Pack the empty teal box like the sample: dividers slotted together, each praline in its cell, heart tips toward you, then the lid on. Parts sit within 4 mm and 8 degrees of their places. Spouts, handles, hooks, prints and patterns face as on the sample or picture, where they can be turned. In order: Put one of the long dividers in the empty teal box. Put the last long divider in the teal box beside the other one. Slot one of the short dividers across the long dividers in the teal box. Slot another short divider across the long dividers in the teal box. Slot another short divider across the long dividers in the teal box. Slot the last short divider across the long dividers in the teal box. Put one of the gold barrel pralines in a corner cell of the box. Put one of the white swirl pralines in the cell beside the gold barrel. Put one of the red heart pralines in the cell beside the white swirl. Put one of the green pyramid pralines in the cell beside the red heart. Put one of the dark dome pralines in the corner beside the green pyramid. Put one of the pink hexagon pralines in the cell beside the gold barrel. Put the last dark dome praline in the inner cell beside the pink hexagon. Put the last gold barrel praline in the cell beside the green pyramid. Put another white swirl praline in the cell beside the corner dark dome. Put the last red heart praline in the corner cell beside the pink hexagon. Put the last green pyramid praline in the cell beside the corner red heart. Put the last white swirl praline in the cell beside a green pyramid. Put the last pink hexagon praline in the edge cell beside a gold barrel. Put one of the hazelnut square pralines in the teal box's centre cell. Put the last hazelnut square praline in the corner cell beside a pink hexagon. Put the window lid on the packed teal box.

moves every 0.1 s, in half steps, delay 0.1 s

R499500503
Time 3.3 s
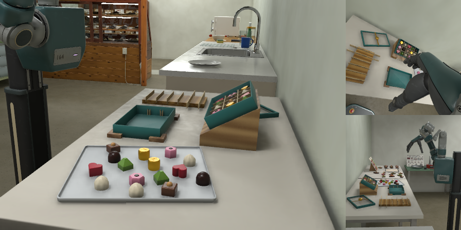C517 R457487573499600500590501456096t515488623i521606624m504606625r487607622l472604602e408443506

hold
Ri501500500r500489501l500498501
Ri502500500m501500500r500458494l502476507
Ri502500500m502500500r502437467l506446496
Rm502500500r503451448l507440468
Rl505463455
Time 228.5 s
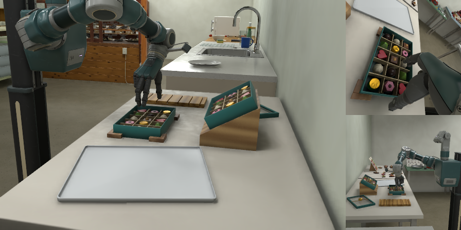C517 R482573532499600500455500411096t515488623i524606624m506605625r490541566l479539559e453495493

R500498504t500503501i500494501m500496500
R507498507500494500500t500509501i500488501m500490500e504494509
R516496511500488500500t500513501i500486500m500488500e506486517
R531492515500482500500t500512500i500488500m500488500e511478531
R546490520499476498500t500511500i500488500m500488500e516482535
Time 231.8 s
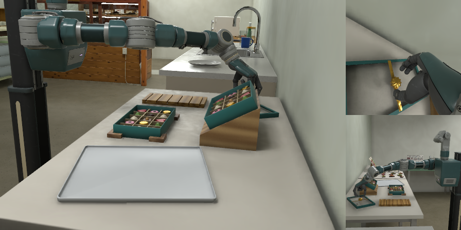C517 R569576569499600499593501462048t515515624i524578625m506578625r490540566l478539560e472520540

hold
hold
R496498500
R494498499
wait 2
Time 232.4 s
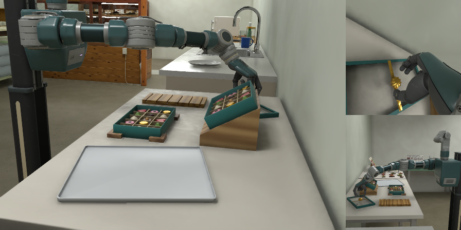C517 R569576569499600500592500462048t515515624i524578625m506578625r490540566l478539560e472520539

hold
R498516501500498500500t500503500i500497500m500497500
R499532503t500505500i500495500m500495500
R497534502t500505500i500495500m500495500e502532511
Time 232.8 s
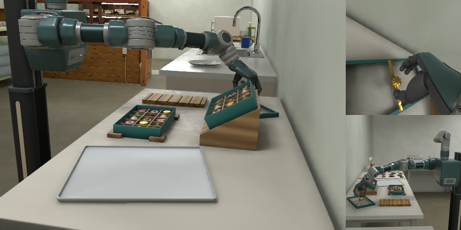C517 R569578569499600500593501463045t515517624i524576625m506576625r490540566l478539560e472520539

R497522502t500504500i500495500m500495500e500526507
R496510500t500504500i500495500m500495500
Rt500504500i500495500m500495500
Rt500504500i500495500m500495500
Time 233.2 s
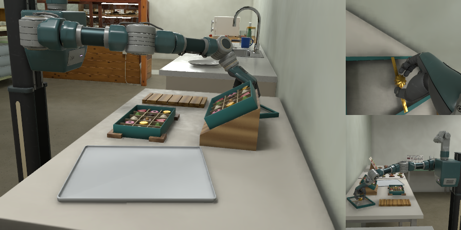C517 R569582569499600500593500463032t515522624i524570625m506569625r490540566l478539560e472524539

Rt500505500i500495500m500495500
Rt500505500i500495500m500495500
Rt500505500i500495500m500495500
Rt500502499i500499499m500499499
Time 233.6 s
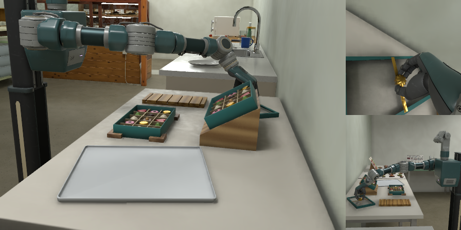C517 R569582569499600500593500463024t515526625i524564626m506564626r490540566l478539560e472524539

Rt500506498i499499499m500499499r500501499l500500498
Rr500500498l501500497
R497498502t500506499i500497500m500497499r500500497
R497486502m500496499l501501498
R492472503
